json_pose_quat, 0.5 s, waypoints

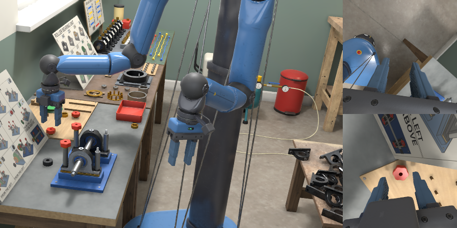R 462 -361 59, 0 0 -100, 47 -88 0, 49. L 419 277 179, 14 2 -99, 94 -32 12, 40. Base. Camera 1267 1032 832, -66 -63 -41, -72 69 9
{"right": {"position": [0.462, -0.361, 0.059], "rotation": [0.001, -0.970, -0.243, -0.001], "gripper": 0.049}, "left": {"position": [0.419, 0.277, 0.179], "rotation": [0.031, 0.812, 0.580, 0.061], "gripper": 0.040}, "base": [0.000, 0.000, 0.000]}

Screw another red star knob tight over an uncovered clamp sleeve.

{"right": {"position": [0.463, -0.362, 0.023], "rotation": [0.002, -0.953, -0.301, -0.001]}, "left": {"position": [0.420, 0.276, 0.179]}}
